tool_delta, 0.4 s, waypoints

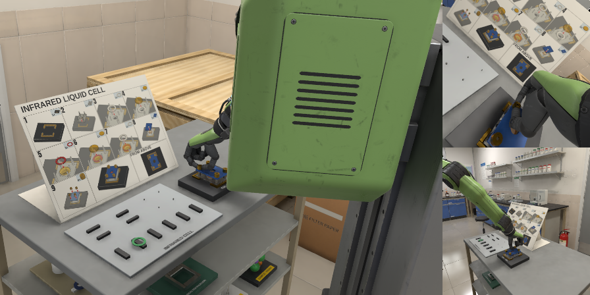R -19 612 1150, 1 100 -1, -90 1 43, 3, tips 17 34 107, 18 58 108, 7 45 69, -10 41 62. Base. Camera 658, 3 42 91, 100 -7 0

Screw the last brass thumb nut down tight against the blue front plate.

R500500500500500500504t496498500i505504500m500500500r500500500 B500500500
